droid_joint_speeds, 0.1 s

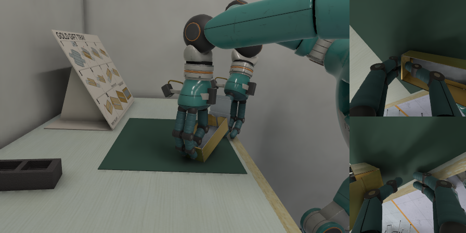R joints 138 58 -104 114 88 -51 -135, 527 -30 27, 28 25 -93, -69 -62 -37, 21, tips 0 -20 146, 12 19 146, -12 19 146. L joints 130 39 -96 61 -75 81 -90, 648 73 24, 5 5 -100, -74 -67 -6, 0, tips 0 2 140, 12 -10 147, -12 -10 148. Torso joints 316. Base. Camera 801 589 234, -21 -94 -25, -98 21 3

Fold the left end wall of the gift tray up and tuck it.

[0.00, 0.00, 0.00, 0.00, 0.00, 0.00, 0.00, 0.83, 0.000, 0.000, 0.000, 0.000, 0.000, 0.000, 0.000, 0.000, 0.000, 0.12, 0.00, -0.16, 0.32, -0.28, -0.10, 0.35, 1.00, 0.000, 0.000, 0.000, 0.000, 0.000, 0.000, 0.000, 0.000, 0.000, 0.000, 0.000, 0.000, 0.00]
